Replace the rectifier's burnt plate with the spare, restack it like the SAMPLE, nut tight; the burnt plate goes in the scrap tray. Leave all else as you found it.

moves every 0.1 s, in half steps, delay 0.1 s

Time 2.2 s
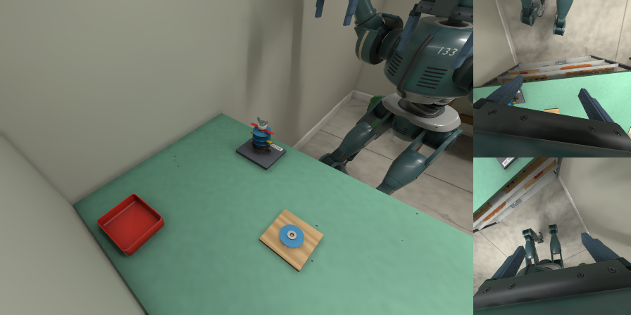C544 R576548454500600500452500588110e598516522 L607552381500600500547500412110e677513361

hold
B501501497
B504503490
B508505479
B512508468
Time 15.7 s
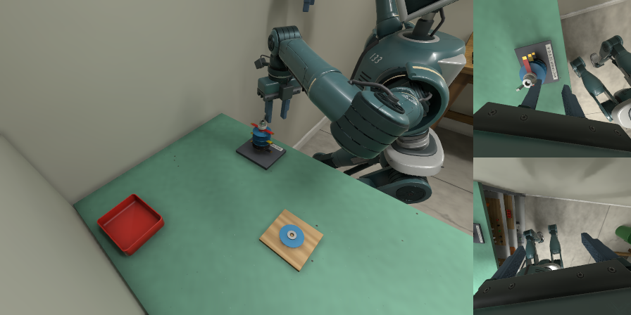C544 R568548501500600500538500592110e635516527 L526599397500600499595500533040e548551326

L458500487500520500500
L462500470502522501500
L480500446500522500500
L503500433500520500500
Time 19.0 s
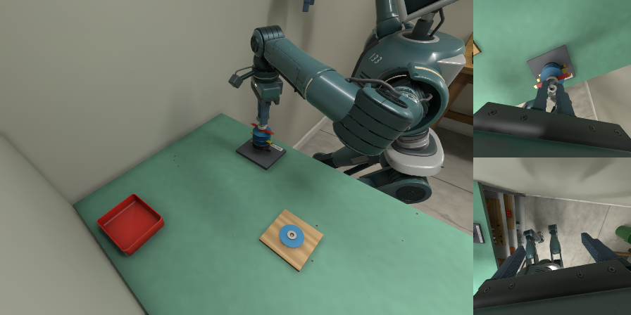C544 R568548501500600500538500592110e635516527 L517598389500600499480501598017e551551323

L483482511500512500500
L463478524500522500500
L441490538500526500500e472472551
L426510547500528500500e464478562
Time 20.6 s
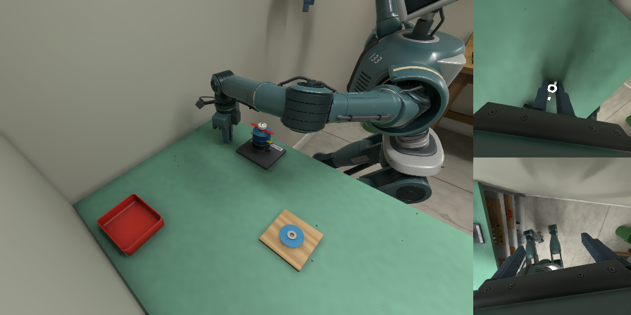C544 R568548501500600500538500592110e635516527 L489630406500600500541500591017e533559346

hold
L500502500500500500517
hold
hold
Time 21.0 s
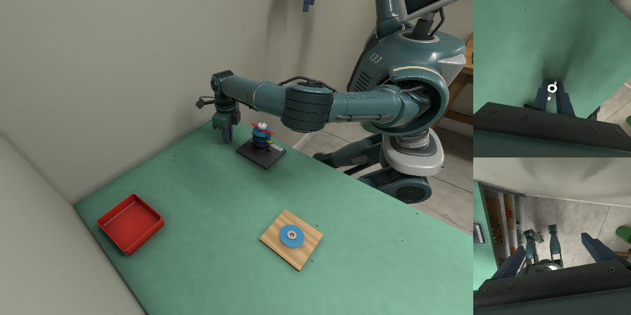C544 R568548501500600500538500592110e635516527 L489630406500600500541500591021e533559346

hold
hold
hold
L501490498
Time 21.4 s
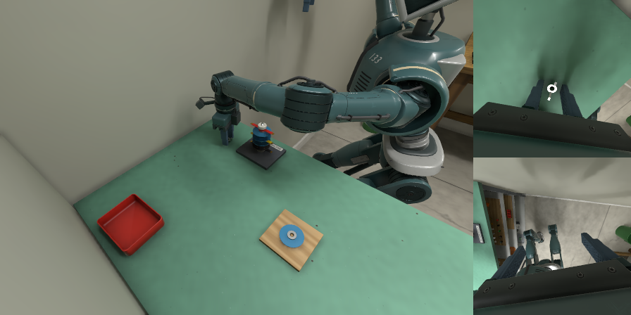C544 R568548501500600500538500592110e635516527 L489630406500600500541500591034e532559346

L501470498
L501446498500500500540e508474498
L504426498500500500540e511466498
L512416493500500500538e515466491
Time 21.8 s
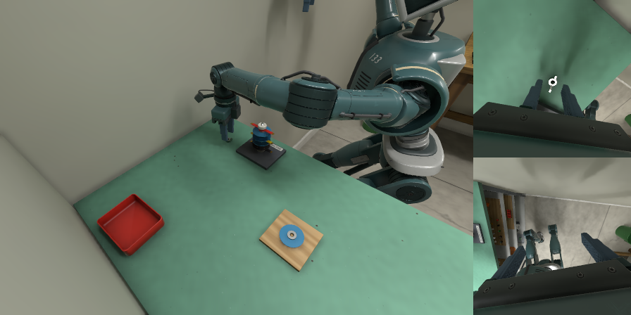C544 R568548501500600500538500592110e635516527 L490622405500600500541500591042e534556346

L520414487
L532418480
L546426473
L559442465
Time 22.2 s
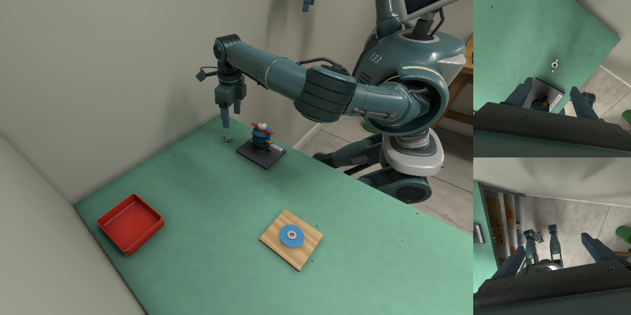C544 R568548501500600499538500592110e635516527 L497602401500600500541500591076e540548339

L569460457
L571476453498500499500
L570490455
L556502465e531514456
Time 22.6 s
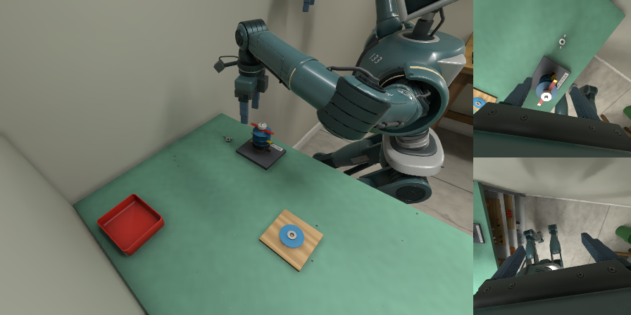C544 R568548501500600499538500592110e635516527 L510595394500600500541500591076e546549330

L537510476
L519510489
hold
hold
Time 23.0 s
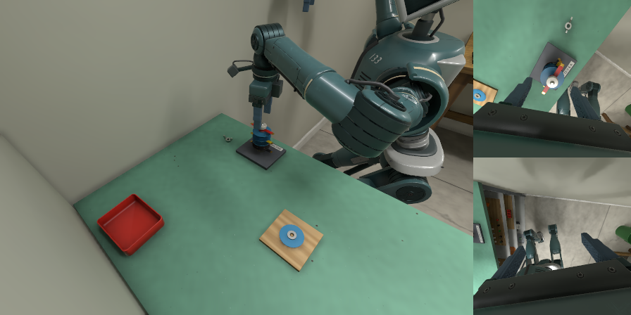C544 R568548501500600499538500592110e635517527 L517597389500600500541500591076e551552323

L500500500
hold
L500510500
L500524500
L501544498
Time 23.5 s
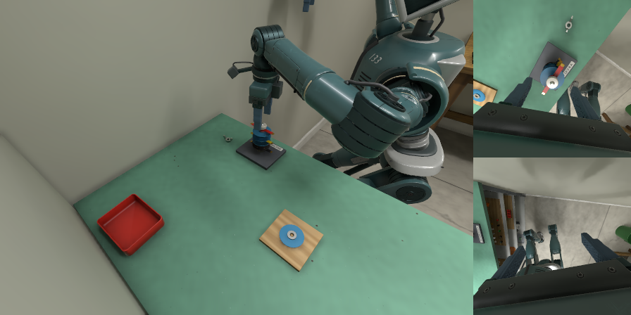C544 R568548501500600500538500592110e635517527 L517598389500600500541500591076e551553323

L500564500
L500574500
L500566500
L500546500
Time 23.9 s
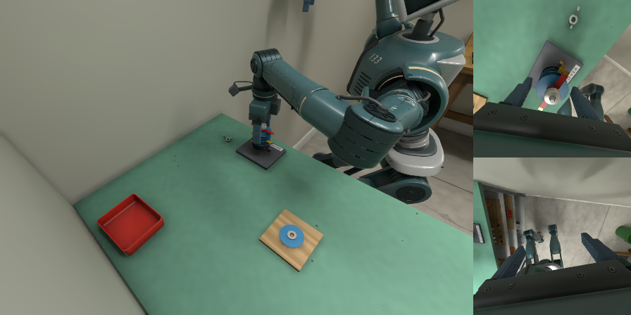C544 R568548501500600500538500592110e635517527 L518612389501600500541500591076e550557322

L500528500
L500512500
L500504500
Le502492501
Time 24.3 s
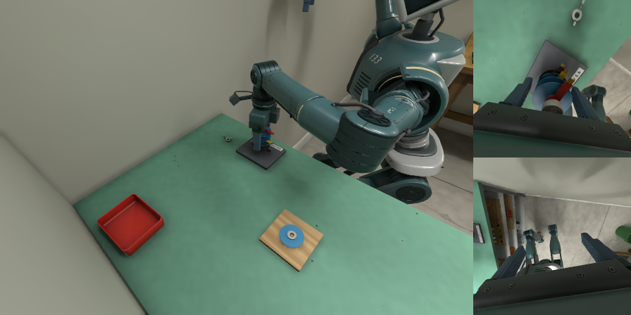C544 R568548501500600500538500592110e635517527 L518617389500600500541500591076e549559321

L500500500500500500473
hold
hold
hold
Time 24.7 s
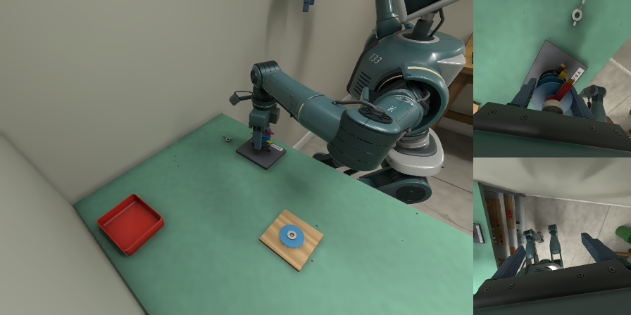C544 R568548501500600500538500592110e635517527 L518617389500600500541500591058e549558322

hold
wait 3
L500490500
L500476500
L500454500
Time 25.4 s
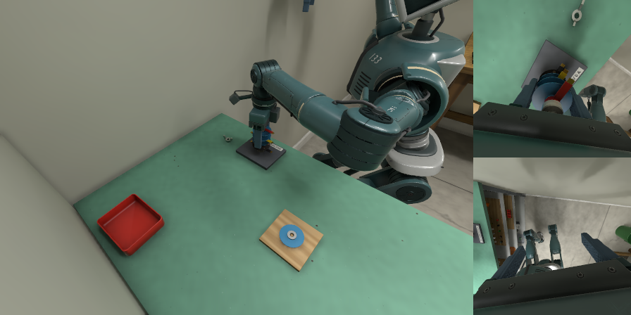C544 R568548501500600500538500592110e635517527 L518615389500600500541500591057e550558322

L500436500
L500422500
L498422496
L471440479
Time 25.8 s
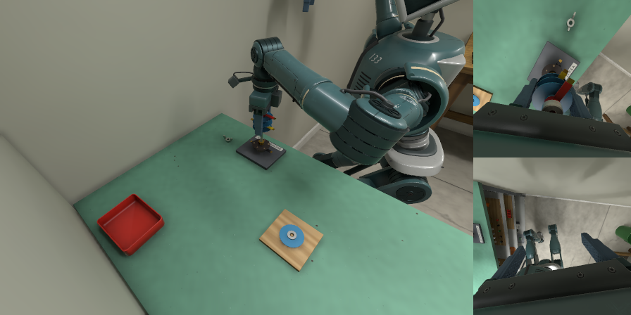C544 R568548501500600500538500592110e635517527 L517601389500600500541500591057e550555322

L441466459e503494499
L424492448e501502498
L421512446e496510499
L424534448e494516498
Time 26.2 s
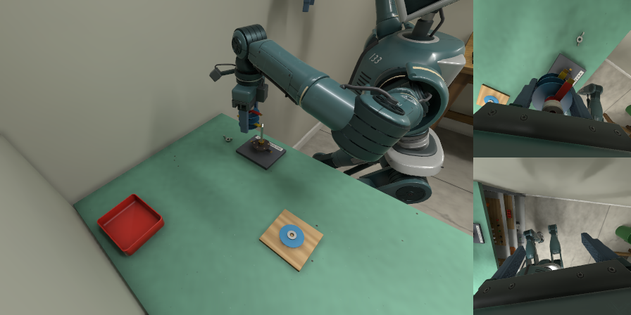C544 R568548501500600500538500592110e635517527 L505596380501600500541500591057e551554322

L431554452e493518500
L443572460e494522498
L455584470e490524501
L468592479e491526499
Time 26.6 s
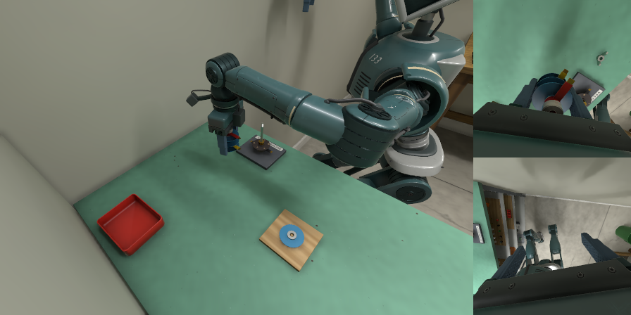C544 R568548501500600500538500592110e635517527 L491608370501600500541500591057e549557323

L480594487e492534497
L490582493e496534495
L495564497
L497538501
